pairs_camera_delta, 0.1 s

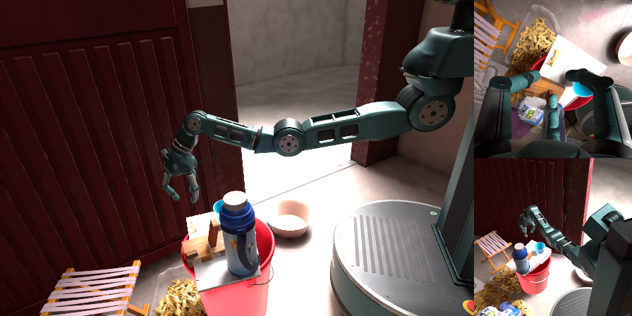R -160 116 904, 10 89 45, 97 -19 16, 50, tips 0 -33 153, 28 16 152, -29 17 153. Camera 979, -9 -88 -46

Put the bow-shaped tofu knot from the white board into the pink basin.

position x=+1 y=+13 z=+7 grip=-1 thumb thumb_x=+0 thumb_y=+0 thumb_z=+0 index index_x=+0 index_y=+0 index_z=+0 middle middle_x=+0 middle_y=+0 middle_z=+0
